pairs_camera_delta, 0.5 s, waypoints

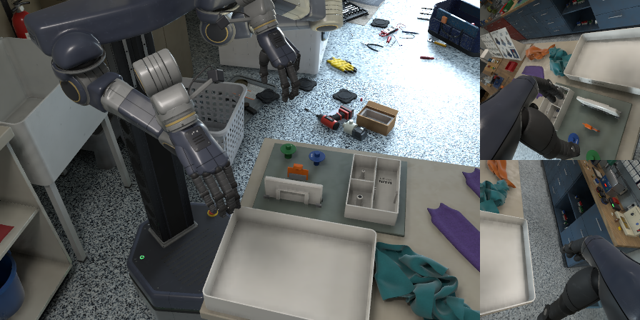R -47 52 878, 6 73 68, 62 51 -59, 96, tips 15 -12 123, 21 106 124, 4 106 125, -13 107 122, -28 104 102. L 90 -178 1136, 6 73 68, -58 -53 62, 76, tips 15 0 124, 24 -90 126, 6 -93 125, -10 -40 66, -21 -39 60. Base. Camera 970, -6 -73 -68

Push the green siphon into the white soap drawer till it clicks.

R: position x=+0 y=-1 z=+0 rotation rx=-0.1 ry=+0.0 rz=+0.0 | L: position x=+16 y=+27 z=+64 rotation rx=+0.5 ry=+10.7 rz=+9.9 grip=-42 thumb thumb_x=+0 thumb_y=-21 thumb_z=+0 index index_x=+0 index_y=+22 index_z=+0 middle middle_x=+0 middle_y=+24 middle_z=+0 ring ring_x=+0 ring_y=+0 ring_z=+0 little little_x=+0 little_y=+0 little_z=+0 | base forward=+0 left=+0 turn_left=+0.0
